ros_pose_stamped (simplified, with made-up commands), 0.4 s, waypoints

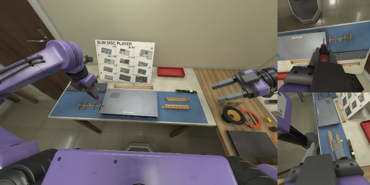R 361 -333 258, 3 71 -71, 100 -3 0, 55. L 376 243 208, 0 0 -100, 31 95 0, 30. Base. Head 2 55. Camera 121 2 589, 57 2 -82, 4 -100 0
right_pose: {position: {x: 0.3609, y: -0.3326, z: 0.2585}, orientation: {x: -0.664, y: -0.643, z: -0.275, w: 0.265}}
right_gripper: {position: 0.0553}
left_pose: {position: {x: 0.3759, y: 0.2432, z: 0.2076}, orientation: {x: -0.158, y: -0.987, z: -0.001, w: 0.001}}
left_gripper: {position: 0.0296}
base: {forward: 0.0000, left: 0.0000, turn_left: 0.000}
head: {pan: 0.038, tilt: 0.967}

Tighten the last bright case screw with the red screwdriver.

right_pose: {position: {x: 0.3615, y: -0.3325, z: 0.2585}, orientation: {x: -0.664, y: -0.643, z: -0.275, w: 0.265}}
left_pose: {position: {x: 0.3762, y: 0.2440, z: 0.2045}, orientation: {x: -0.369, y: -0.929, z: 0.000, w: 0.001}}
left_gripper: {position: 0.0208}
base: {forward: 0.0000, left: -0.0001, turn_left: 0.000}
